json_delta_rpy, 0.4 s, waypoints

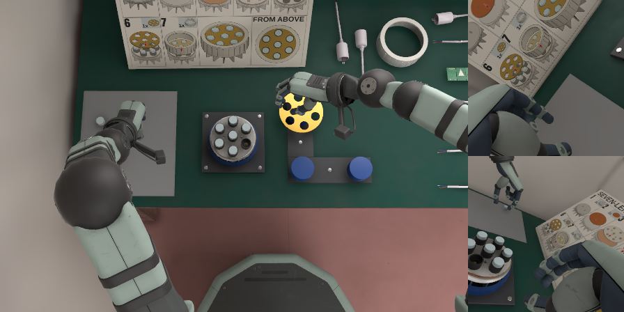R 534 20 131, -16 33 -93, 56 81 19, 17, tips 12 25 104, 20 55 105, 5 55 105, -9 34 55. L 512 334 69, -1 0 -100, -100 9 1, 17, tips 12 -19 105, 13 -60 106, 5 -36 62, -8 -34 55. Base. Camera 202 140 1106, 23 -1 -97, -1 -100 1

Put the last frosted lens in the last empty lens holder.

{"right": {"position": {"x": 0.0, "y": 0.3, "z": 0.0}, "grip": 0.22, "thumb": {"thumb_x": 0.0, "thumb_y": -0.2, "thumb_z": 0.0}, "index": {"index_x": 0.0, "index_y": 0.1, "index_z": -0.1}, "middle": {"middle_x": 0.0, "middle_y": -0.1, "middle_z": 0.0}, "ring": {"ring_x": 0.0, "ring_y": -0.3, "ring_z": -0.2}}, "left": {"position": {"x": 28.3, "y": 103.5, "z": -26.6}, "rotation": {"roll": 0.5, "pitch": -0.5, "yaw": 14.9}, "thumb": {"thumb_x": 0.1, "thumb_y": 0.2, "thumb_z": 0.0}, "index": {"index_x": -0.9, "index_y": -0.2, "index_z": -0.1}, "middle": {"middle_x": -0.4, "middle_y": -0.1, "middle_z": -0.6}, "ring": {"ring_x": 0.0, "ring_y": 0.0, "ring_z": 0.1}}, "base": {"forward": 0.0, "left": 0.1, "turn_left": 0.0}}
